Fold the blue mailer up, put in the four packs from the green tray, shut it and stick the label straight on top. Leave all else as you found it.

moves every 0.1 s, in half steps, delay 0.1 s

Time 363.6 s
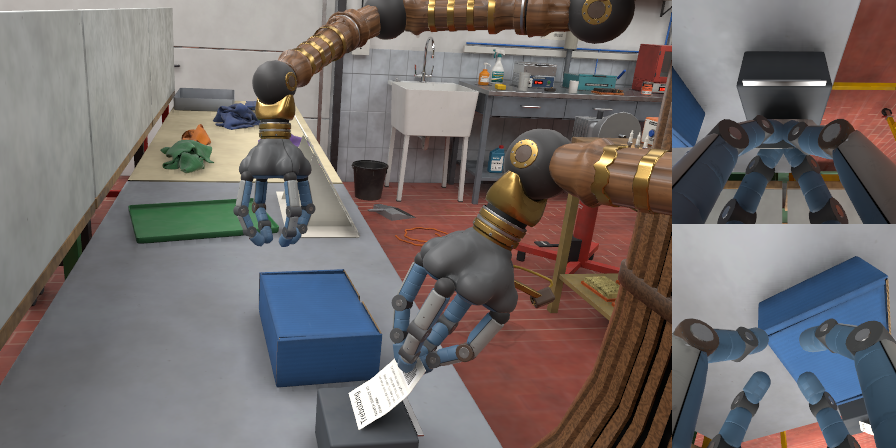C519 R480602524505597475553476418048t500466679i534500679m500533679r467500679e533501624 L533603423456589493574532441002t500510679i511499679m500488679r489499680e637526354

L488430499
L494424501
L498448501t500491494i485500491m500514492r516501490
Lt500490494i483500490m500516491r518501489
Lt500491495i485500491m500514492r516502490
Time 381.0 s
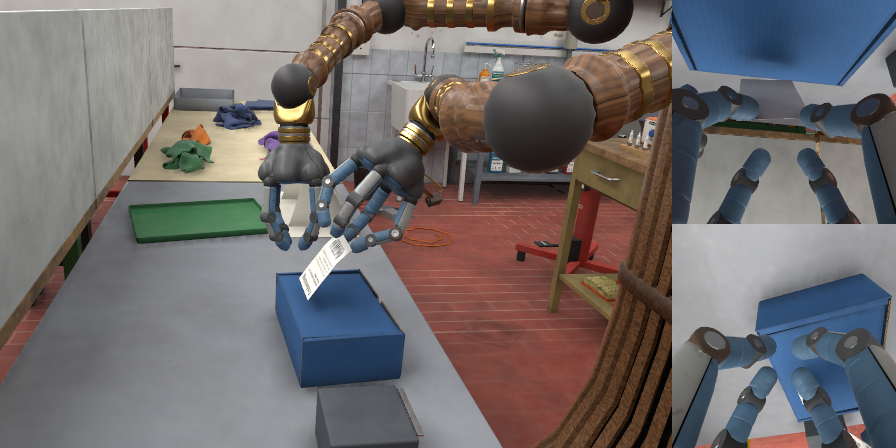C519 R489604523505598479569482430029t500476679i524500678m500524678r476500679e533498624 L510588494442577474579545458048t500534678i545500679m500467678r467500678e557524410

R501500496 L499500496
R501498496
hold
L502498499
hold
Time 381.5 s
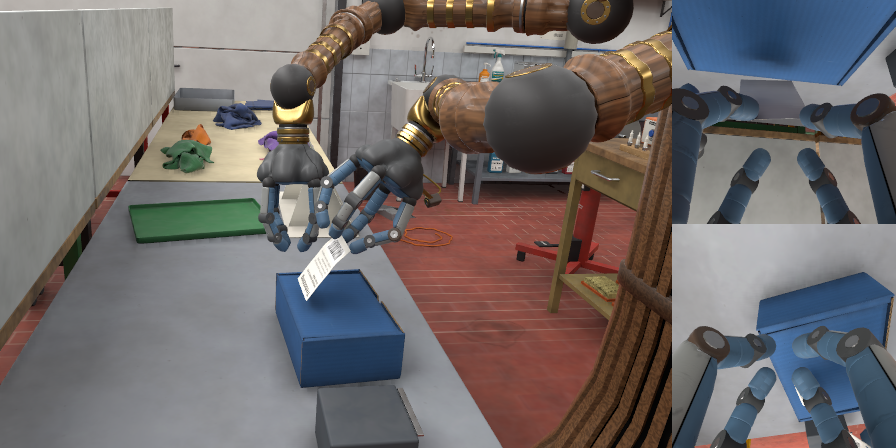C519 R489604523505598479569482430030t500475679i525500678m500525679r475500679e533498623 L510588494442577474579545458048t500534678i545500679m500467678r467500678e557524409

L502500499
L502506499494500499500
L504512501490500500500
L503514503488500499500e484490525
L503514503490500500500e482480524
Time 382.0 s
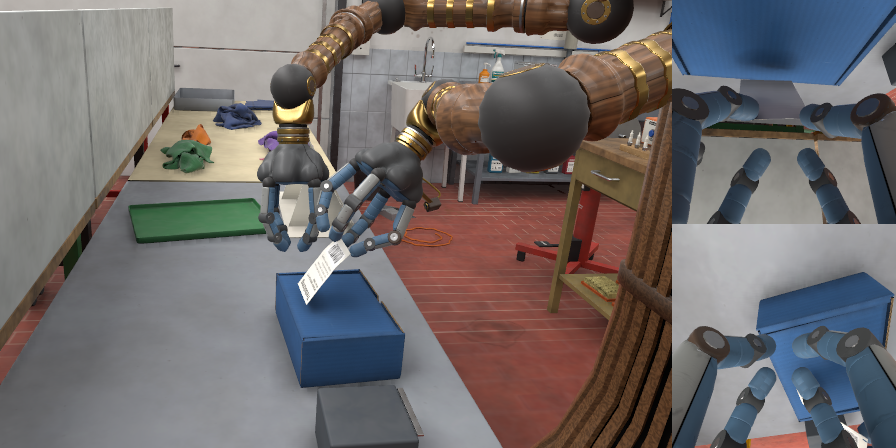C519 R489604523505598480569482430030t500475679i525500678m500525679r475500679e533498623 L510590494442576470579543456048t500534678i545500679m500467678r467500678e556524411

L504506501494500499500e488484514
hold
hold
hold
hold
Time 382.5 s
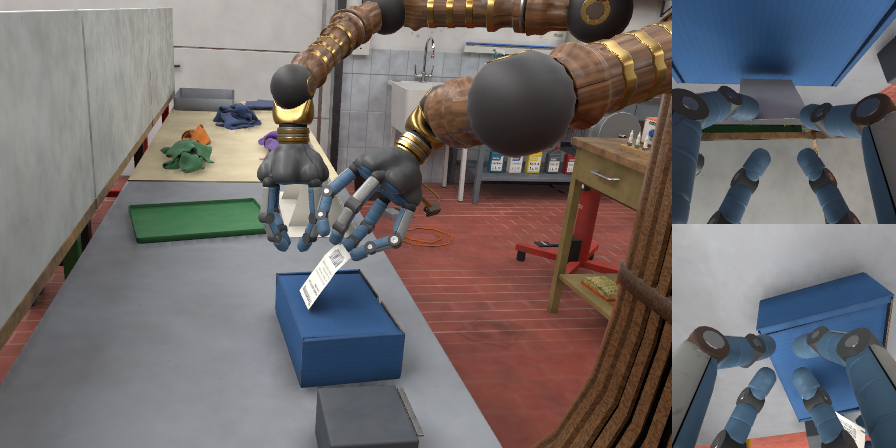C519 R489604523505598479569482430030t500475679i525500678m500525679r475500679e533498623 L510591494443575467579540454048t500534678i545500679m500467678r467500678e553521415

hold
L502500500
L501500502
hold
hold
L504500499
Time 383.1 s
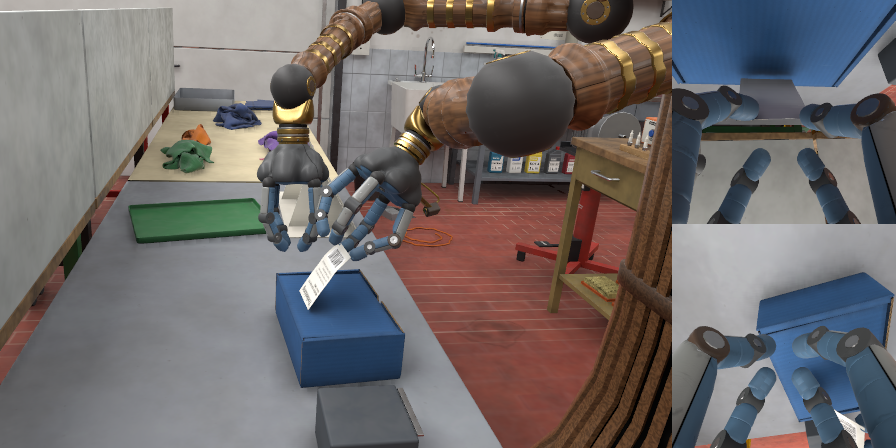C519 R489604523505598479569482430030t500475679i525500678m500525679r475500679e533498623 L510591494443575467579540454048t500534678i545500679m500467678r467500678e553521415

L506506499499500504500
L508514500498500508500
L517520504497500512500
R503498495502498500500 L527524507496500516500
R510502469506492501500 L533530506496500517500
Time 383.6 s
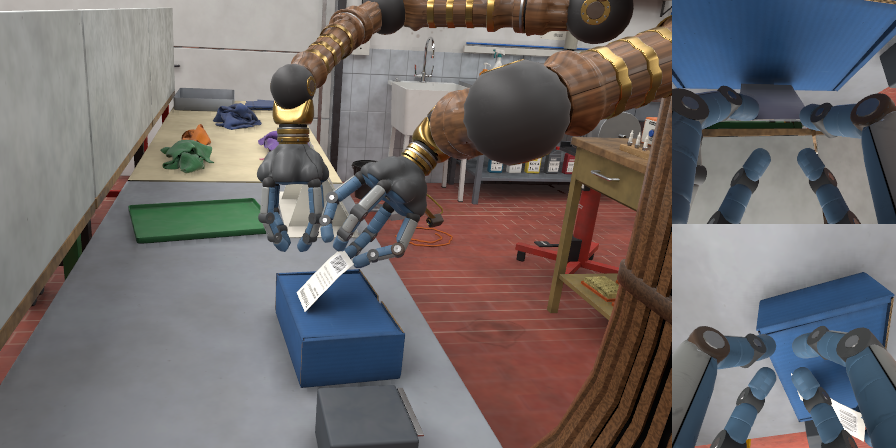C519 R489604523505598480569482430030t500475679i525500678m500525679r475500679e533498623 L513595495438571466576545454048t500534678i545500679m500467678r467500678e553524417

R517506440512486503500e474498428 L533536506496500517500
R521510425514482503500e470496406 L530538505497500514500
R521508425514482503500e474498403 L526540502497500512500e499524522
R520508427514482503500e480504406 L520540503498500508500
R520508429514482503500e483502401 L514532503499500506500
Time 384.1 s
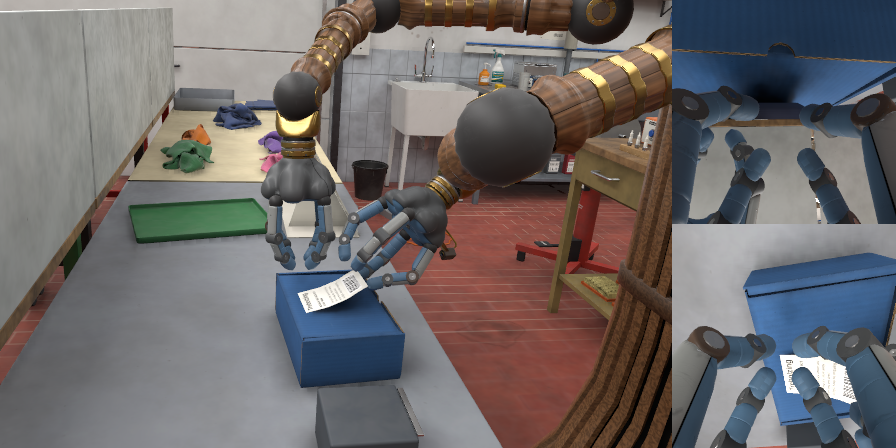C519 R493606507505599491578490439030t500475679i525500678m500525679r475500679e527497605 L520605496429561464570553452048t500534678i545500679m500467678r467500678e553532424

R523512433512484503500 L508520502499500504500
R521510439511486505500
R524514463507490504500 L502498500
R526520486
R516514500500498500500
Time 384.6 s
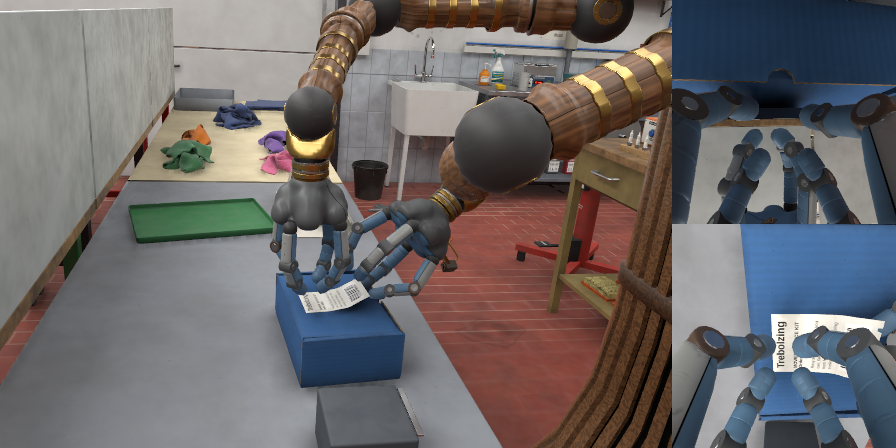C519 R498610492503600501586497449030t500475679i525500678m500525679r475500679e524498584 L521609497428559463569554452048t500534678i545499679m500467678r467500678e553534426

hold
hold
hold
hold
hold
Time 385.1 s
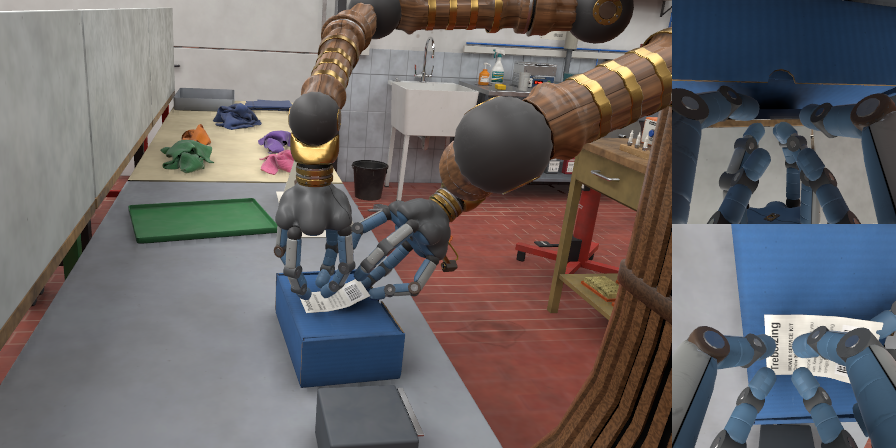C519 R499612492504600501586497449030t500475679i525500678m500525679r475500679e524499584 L521609497428559463569554451048t500534678i545500679m500467678r467500678e553534426

R503498503
hold
hold
hold
R504512501499502504500
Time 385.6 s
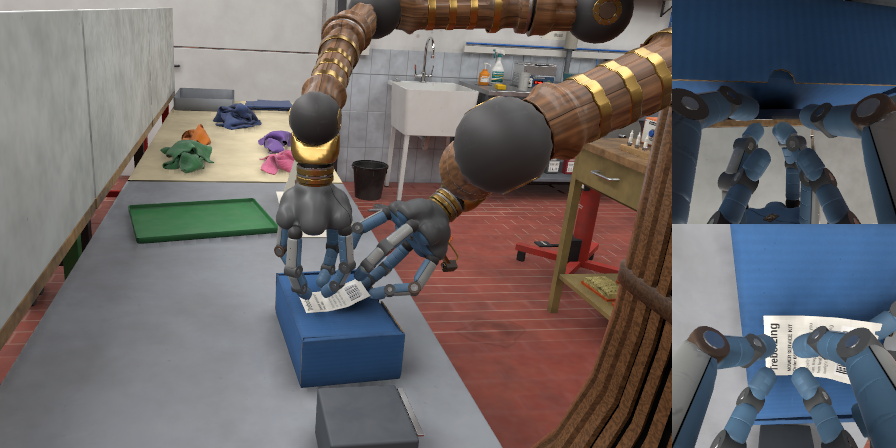C519 R499612493504600501586497449030t500475679i525500678m500525679r475500679e524499584 L521609497428559463569554451048t500534678i545500679m500467678r467500678e553534426

R505524503499502506500e500510498
R507526504499500504500e500510492
R506520501499500504500
R504520501 Lt500505501i494500500m500494501r494500501
R503526503 Lt500508501i495500500m500492501r491500501
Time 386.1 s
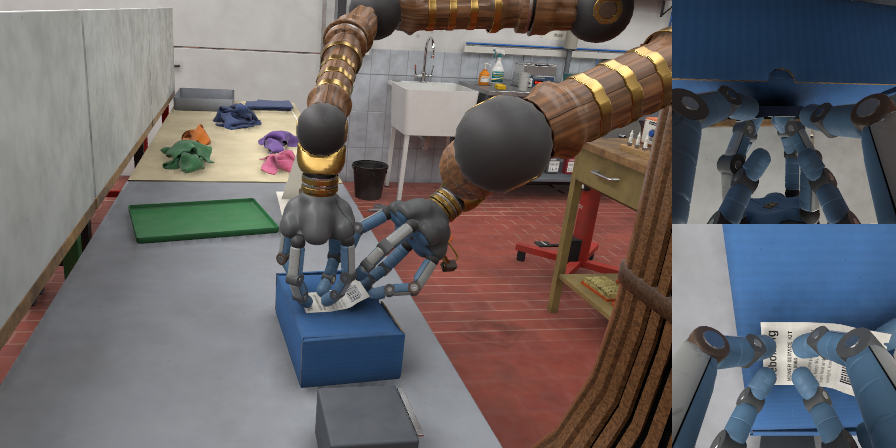C519 R500616493500600500586500448028t500476678i524500678m501524678r475500678e524500584 L521609497428559463569554452048t500534678i545500679m500467678r467500678e553534426

R503528503t500499501
Rt500498501i501500501 Li497501500m500494501r496500500
Rm499502501 Lm500494501
Rt500497502
Rt500496503i502500502r499498502 Li499501499m500494501
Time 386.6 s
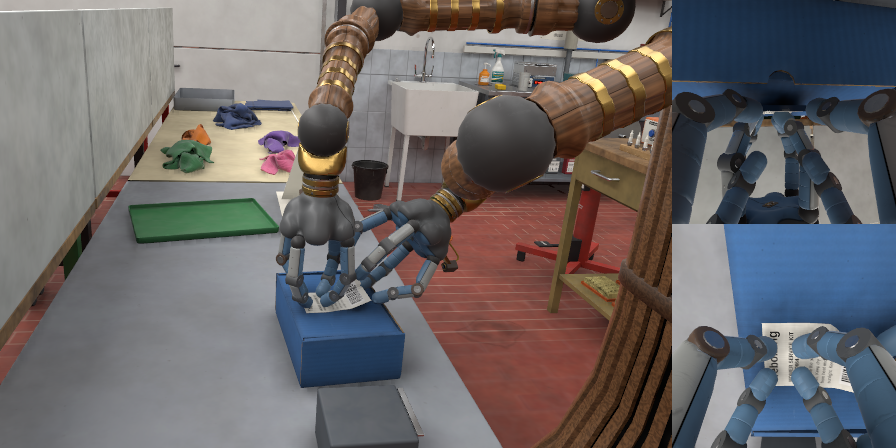C519 R500616493499600499586500449027t500477677i524500678m500524678r476501678e524501584 L521609497428559463569554451062t500542679i541500680m500461679r459500679e554534426

R506526501t500499501i498500500m499498500r502498500
R506526501t500503499i493500497m500493497r506499497 L503498503m500494501
Rt500504498i491500496m500491496r508499496 L509498504i500500499
Rt500502499i495500497m500494497r505499498 L513500505m501495501
Ri499500499 L515500506m501499500
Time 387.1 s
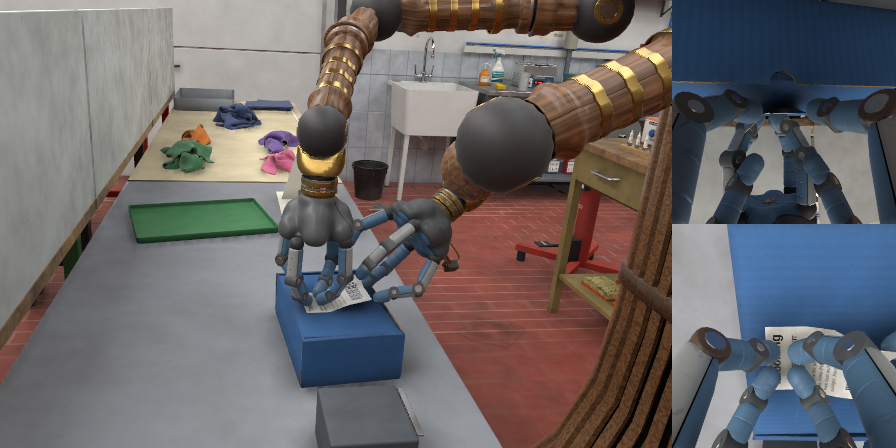C519 R499617494498600500586501448015t500482674i517500675m500517675r482501675e524501584 L522609497428559463569554452067t500542679i541499679m500456679r459500679e554535427

Rt500498502i501500501m500501501r499499501 L513498505i500501499m500502500
Lm500503500
hold
Li501500501
hold
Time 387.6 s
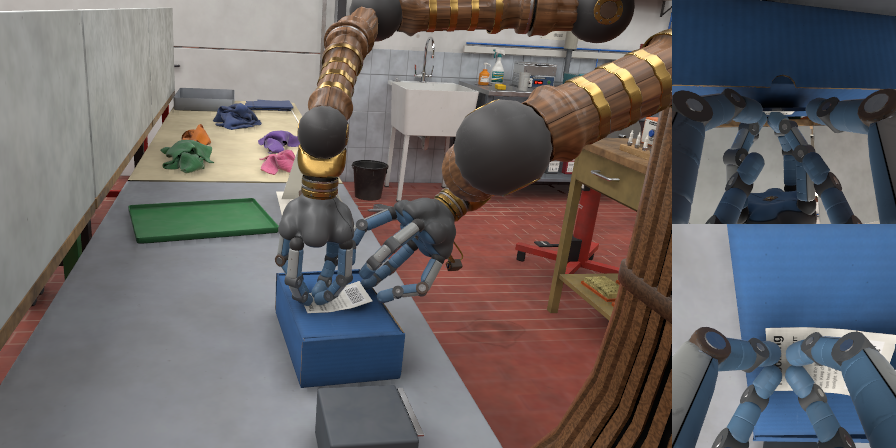C519 R499617494498600500585502448014t500482674i516500675m500516674r483500674e524501584 L523609498428559463569554451065t500542679i541500678m500457679r459500679e554536428

hold
L510498502
L519498505
L526498504e496502509
L526496504e485480521
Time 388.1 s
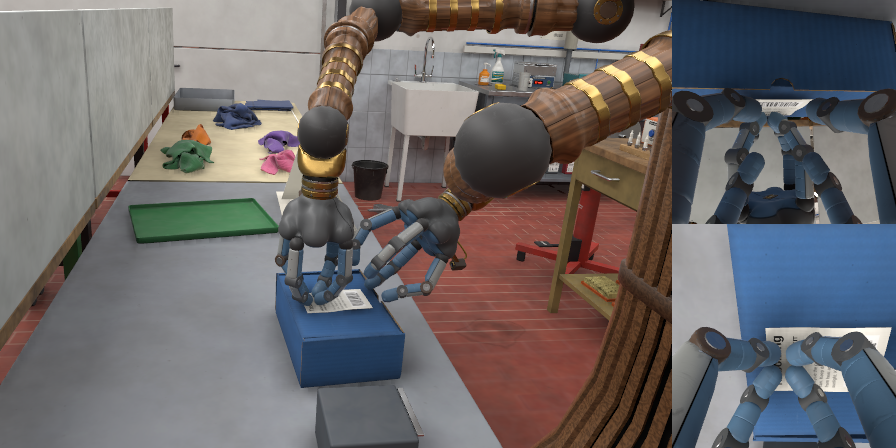C519 R499617494498600500585502448014t500482674i516500675m500516674r483500674e524501584 L525609499428559464569554451065t500542679i542500679m500458679r459500679e554537428

L516496504e485478519
L506498501e492488506
hold
Rt500498502i502500501m500502501r498500501
R511518499 L503498495500502498500
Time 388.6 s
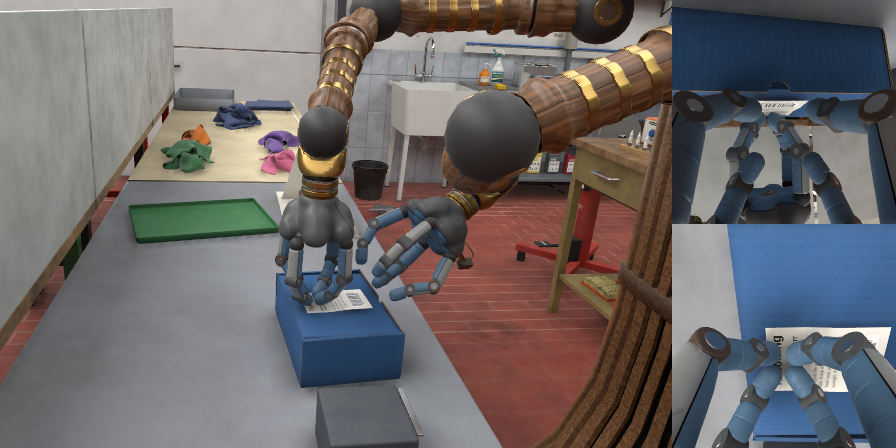C519 R499617494498600500585502448014t500482674i516500675m500516675r483500674e524501584 L528608500428559464569554451065t500542679i542500679m500458679r459500679e551534431

R511508499 L507488479507508489500
R511498499 L509476463515516481500
R509486498t500498502 L511470453517520480500e527434383
R507478498i501500501m500501501r499500501 L514470450518520478500e538426378
R504474501t500497501i503500501m500504501r497500501 L513472446518518478500e552424373
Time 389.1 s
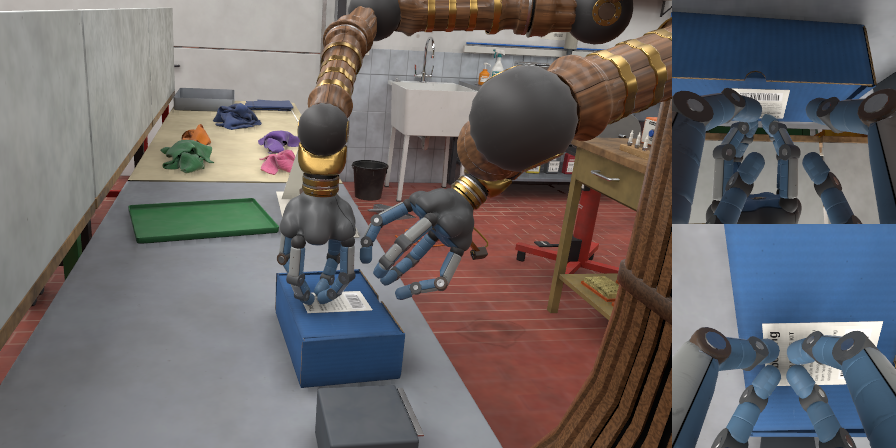C519 R500615493499600500586500448018t500480676i518500676m500517675r482500675e524500584 L530604492433571478569550448065t500542679i542500679m500458679r459500679e555525415

R502478500t500494502i508500503m500508503r493500503 L511472439516516477500r499500500e566424372
R502488500t500492502i510500503m500510503r491500503 L509474430516514477500e580418376
Rt500495501i507500502 L506476423516512477500t500501500i501500500
R505502503t500494501i507500501m500507501r493500501 L507478413516508477500
R507500504t500498500i503500500m500504500r496500500e500506500 L505478404516506477500m500499500r499500500e611410402
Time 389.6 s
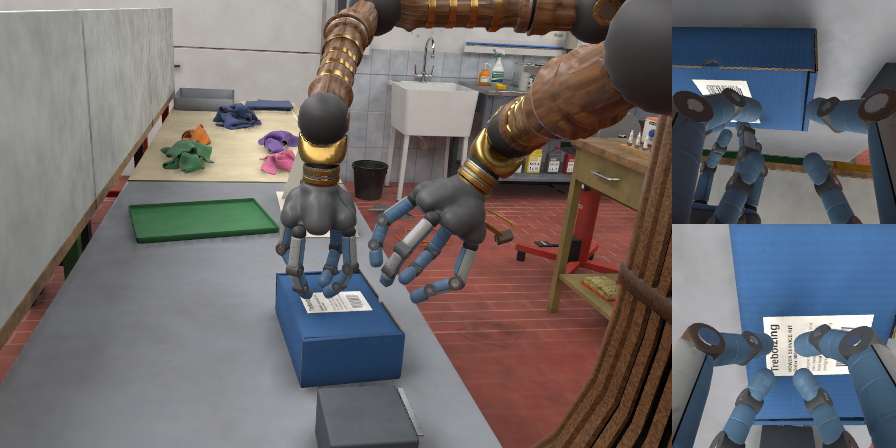C519 R500612493500600500586500448035t500472678i527500679m500527679r473500679e524498585 L533598474448585498572543446065t500542679i542500679m500458679r458500679e573504382

R507500504t500495500i506500500m500506500r494500500e499502496 L504478402514506477500e605400423
R507502504e499502494 L502478402514504477500t500501500i501500500r499500500e601402440
L502478400514504477500e592400459
L501480405514504479500e576404475
R501498502 L500486442509502488500e541440492
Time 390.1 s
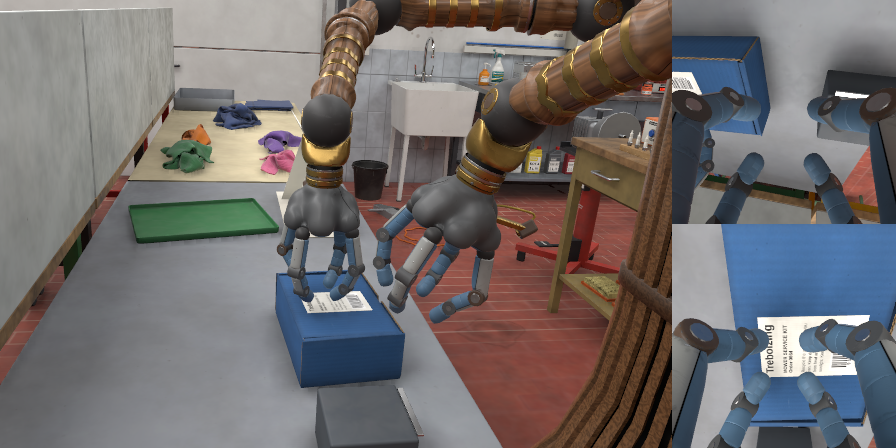C519 R501612493500600500586500448047t500467679i533500679m500534679r467500679e524498586 L535593447467594511578533448067t500544679i543500679m500457679r457500679e602478362

hold
L500498500
hold
hold
hold
L503498503
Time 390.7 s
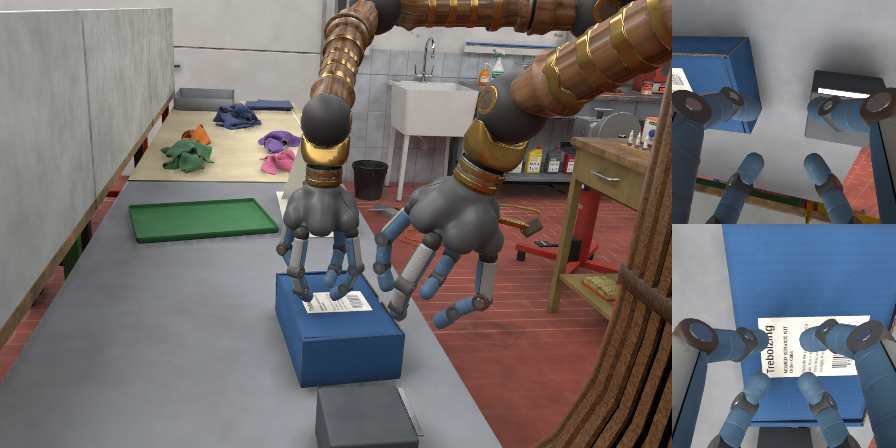C519 R501612493500600500586500448048t500467679i534500679m500534679r466500679e524498586 L535592442471595514579532448068t500544679i543500679m500457679r456500679e608470361

L503498505
hold
hold
hold
R505512503
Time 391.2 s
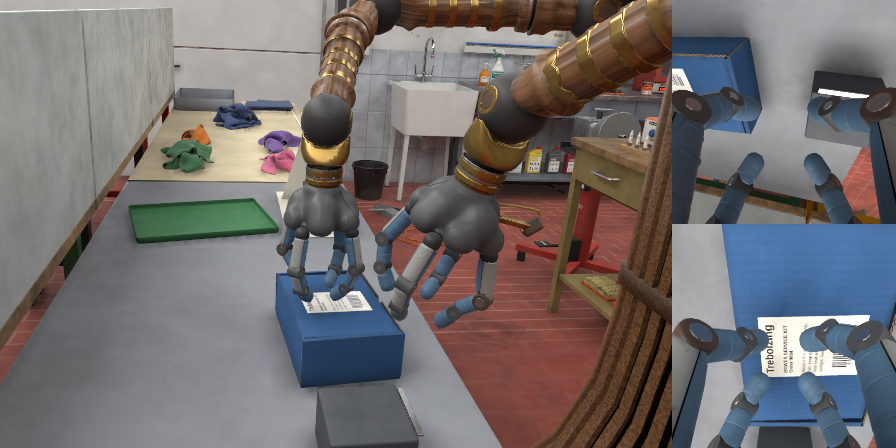C519 R501612493500600500586500448048t500467679i534500679m500534679r466500679e524497586 L535592443471595514579532448068t500544679i543500679m500457679r456500679e607470361

R507524504
R506524501
R501516502
R503510503
R503508503
